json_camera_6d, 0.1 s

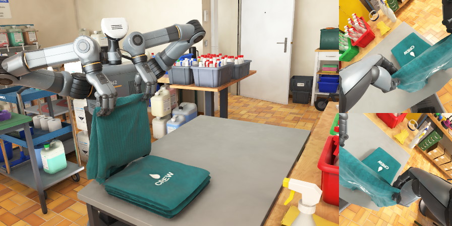R -235 -12 998, -26 84 48, 78 47 -40, 6, tips 12 37 122, 24 58 124, 6 61 124, -13 56 122. L -118 -69 1163, -26 84 48, -78 -48 40, 2, tips 19 -42 121, 25 -60 125, 6 -59 124, -13 -54 121. Base. Camera 597, -6 -95 -29
{"right": {"position": [-0.235, -0.012, 0.998], "rotation": [0.564, -0.273, 0.779, 0.784, 0.473, -0.402], "gripper": 0.006, "thumb": [0.012, 0.037, 0.122], "index": [0.024, 0.058, 0.124], "middle": [0.006, 0.061, 0.124], "ring": [-0.013, 0.056, 0.122]}, "left": {"position": [-0.118, -0.069, 1.163], "rotation": [-0.564, 0.273, -0.779, -0.783, -0.477, 0.399], "gripper": 0.002, "thumb": [0.019, -0.042, 0.121], "index": [0.025, -0.060, 0.125], "middle": [0.006, -0.059, 0.124], "ring": [-0.013, -0.054, 0.121]}, "base": [0.000, 0.000, 0.000]}

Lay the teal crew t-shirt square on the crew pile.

{"right": {"position": [-0.224, 0.000, 0.993], "rotation": [0.571, -0.274, 0.774, 0.778, 0.482, -0.404], "gripper": 0.000, "thumb": [0.021, 0.068, 0.107], "index": [0.023, 0.038, 0.116], "middle": [0.006, 0.050, 0.120], "ring": [-0.013, 0.053, 0.121]}, "left": {"position": [-0.107, -0.056, 1.159], "rotation": [-0.564, 0.275, -0.779, -0.781, -0.484, 0.394], "gripper": 0.000, "thumb": [0.022, -0.068, 0.107], "index": [0.023, -0.040, 0.116], "middle": [0.006, -0.051, 0.120], "ring": [-0.013, -0.055, 0.120]}, "base": [0.000, 0.000, 0.000]}
